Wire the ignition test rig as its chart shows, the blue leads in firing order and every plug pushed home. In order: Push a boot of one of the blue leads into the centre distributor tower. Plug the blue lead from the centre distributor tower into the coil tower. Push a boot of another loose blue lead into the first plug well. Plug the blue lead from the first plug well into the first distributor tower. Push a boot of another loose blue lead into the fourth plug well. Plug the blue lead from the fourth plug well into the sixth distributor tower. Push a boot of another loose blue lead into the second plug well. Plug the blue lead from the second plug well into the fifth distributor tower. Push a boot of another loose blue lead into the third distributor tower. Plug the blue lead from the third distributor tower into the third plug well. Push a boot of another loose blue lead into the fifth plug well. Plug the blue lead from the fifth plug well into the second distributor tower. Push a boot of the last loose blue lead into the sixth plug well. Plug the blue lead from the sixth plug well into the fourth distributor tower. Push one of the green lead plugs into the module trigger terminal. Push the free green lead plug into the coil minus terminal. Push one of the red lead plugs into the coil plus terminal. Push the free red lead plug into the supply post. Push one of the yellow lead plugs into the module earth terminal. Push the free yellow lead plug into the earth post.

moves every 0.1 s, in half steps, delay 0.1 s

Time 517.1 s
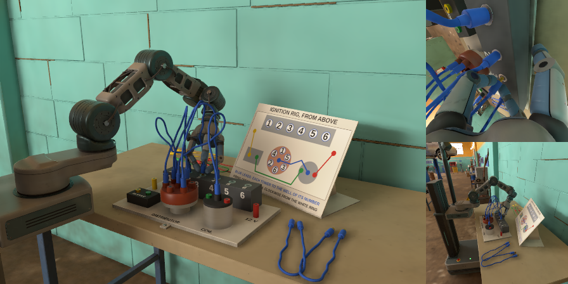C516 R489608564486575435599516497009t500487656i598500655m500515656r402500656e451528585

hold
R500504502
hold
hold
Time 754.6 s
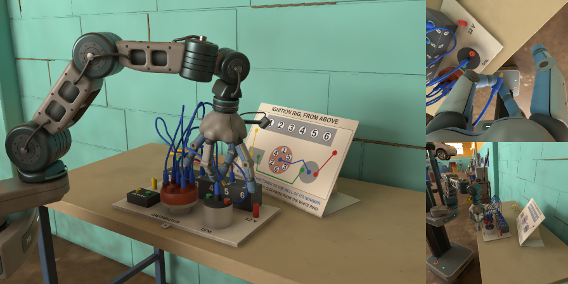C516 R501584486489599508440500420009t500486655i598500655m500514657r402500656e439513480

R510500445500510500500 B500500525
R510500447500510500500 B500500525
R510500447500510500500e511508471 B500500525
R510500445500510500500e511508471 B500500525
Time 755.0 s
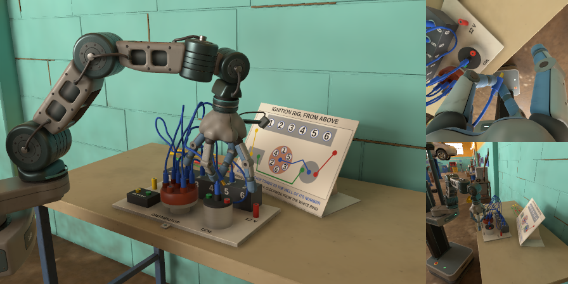C516 R501584486489599508440500420009t500486655i598500655m500514657r402500656e439513480

R508498447500510500500e509504469 B500500525
R510498445500510500500 B500500525
R510500445500510500500 B500500524
R510500447500510500500 B500500524
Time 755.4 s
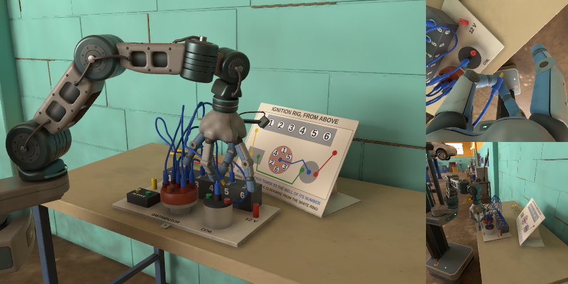C516 R501584486489599508440500420009t500486655i598500655m500514657r402500656e439514481

R510500447500510500500 B500500524
R510500447500510500500 B500500525
R509500449500510500500 B500500524
R509500449500510500500 B500500524
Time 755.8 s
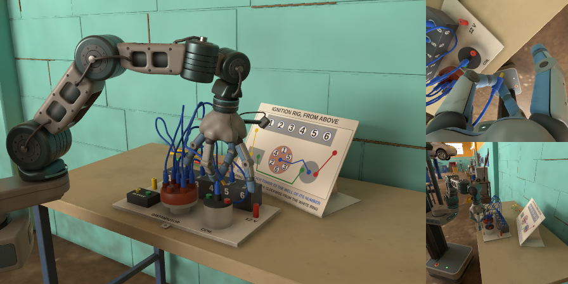C516 R501584486489599508440500420009t500486655i598500655m500514657r402500656e439514481

R510500447500510498500 B500500523
R509500449500510498500 B500500523
R507498450500508500500 B500500523
R509498451500508500500 B500500523
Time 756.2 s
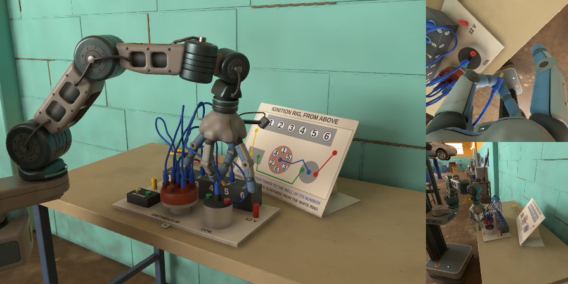C516 R501584487489599508439500420009t500486655i598500655m500514657r402500656e439514481

R509500449500510500500 B500500522
R507500452500510500500 B500500521
R509500453500508500500 B500500521
R509500453500508500500 B500500521
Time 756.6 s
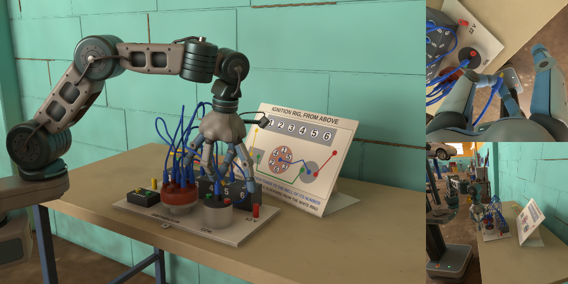C516 R501584486489599508439500421009t500486655i598500655m500514657r402500656e439514481

R509498455500508500500 B500500520
R507498454500508500500 B500500520
R507500454500508500500 B500500519
R506500458500508500500 B500500519
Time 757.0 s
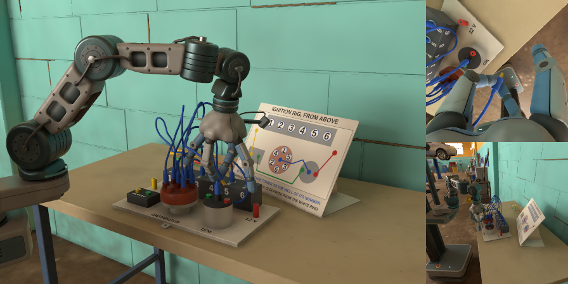C516 R501584486489599508440500420009t500486655i598500655m500514657r402500656e439514481

R508500459500508500500 B500500518
R508500459500508500500e511508473 B500500518
R506500460500508500500 B500500517
R506500462500506500500 B500500516
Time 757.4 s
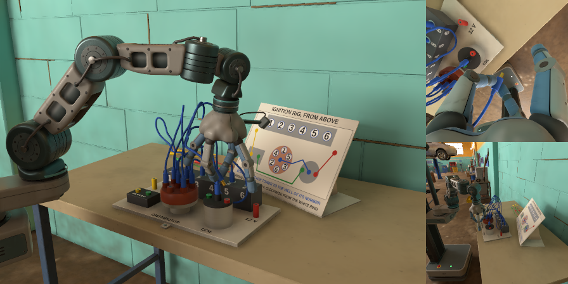C516 R501584486489599508439500421009t500486655i598500655m500514657r402500656e439515480

R506498462500506500500 B500500515
R506500462500506500500 B500500515
R506500466500506500500 B500500514
R505500468500506500500 B500500514
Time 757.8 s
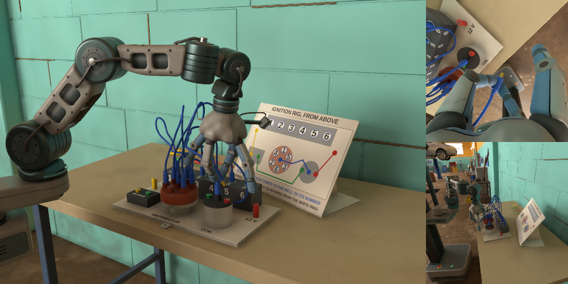C516 R501584485489599508439500421009t500486655i598500655m500514657r402500656e440515480

R505500468500506500500 B500500513
R505500470500506500500 B500500512
R505498472500506500500 B500500511
R505498472 B500500511
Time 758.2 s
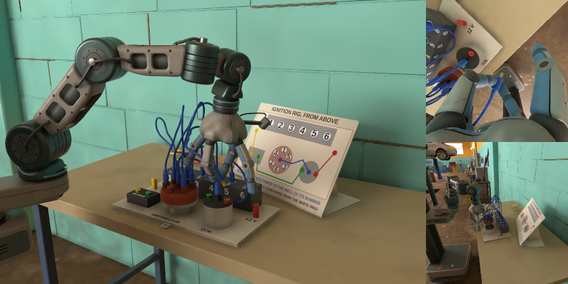C516 R501584485489599508438500421009t500486655i598500655m500514657r402500656e440515479

R505500474500504500500 B500500510
R504500478500504500500 B500500509
R504500478500504498500 B500500508
R502500478502504498500 B500500507
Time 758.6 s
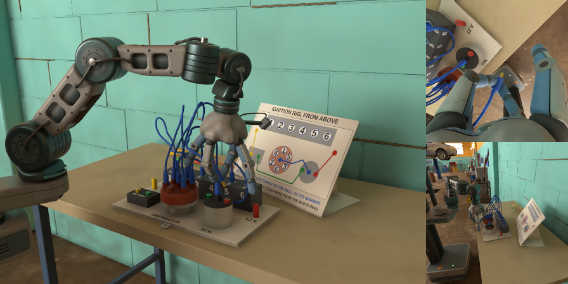C516 R501584484489599508438500421009t500486655i598500655m500514657r402500656e440515479

R502498482500504500500 B500500507
R504498482 B500500506
R503500486500502500500 B500500505
R501500488 B500500504
